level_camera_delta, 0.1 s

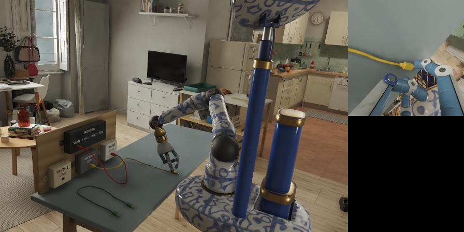R 40 682 1403, 39 90 -18, 82 -43 -37, 38, tips 0 28 102, 23 13 147, -23 13 147. Base. Camera 710, 2 27 96, 100 -8 0

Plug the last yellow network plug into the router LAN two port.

R501512500500500500499t500500500i500500500m501500500 B500500500
